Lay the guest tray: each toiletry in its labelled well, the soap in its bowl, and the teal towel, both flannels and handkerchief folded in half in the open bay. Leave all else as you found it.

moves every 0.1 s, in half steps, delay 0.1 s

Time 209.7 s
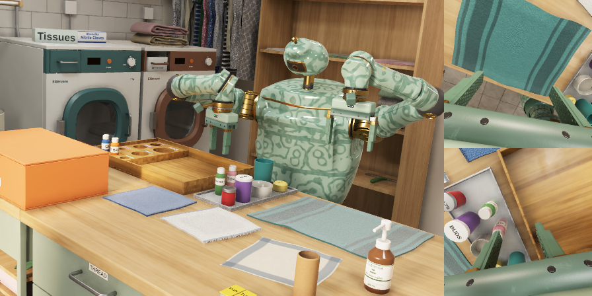C513 R509607693499600500435499576056e470564752 L597583635500600500416500554110e660550663

R542504476498484500500
R522502486
hold
hold
hold
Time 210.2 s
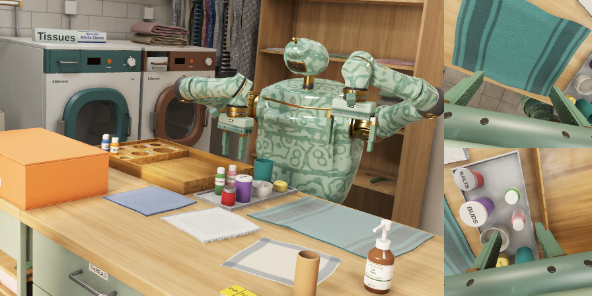C513 R519609687500600500427500568056e475564745 L597583635500600500416500554110e660550663

R500498502
R500502502
R500528502
R500556502
R500566502
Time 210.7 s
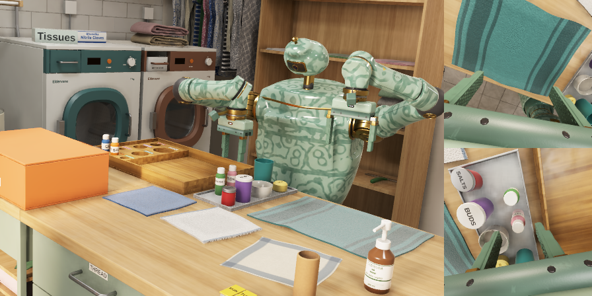C513 R519613688500600500427500568056e475565745 L597583635500600500416500554110e660550663

R500560502
R500554502
R500544500
R500526500
hold
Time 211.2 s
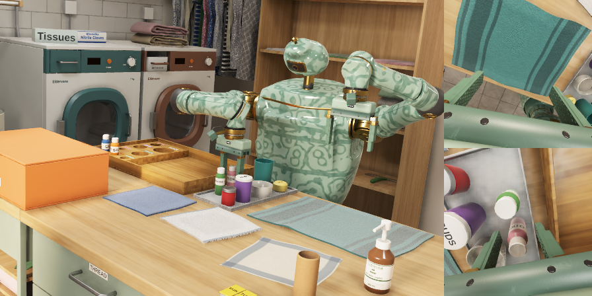C513 R519627688500600500427500568056e473574744 L597583635500600500416500554110e660550663

R500500502
hold
R500500502500500500497
hold
R502498500500500500497
hold
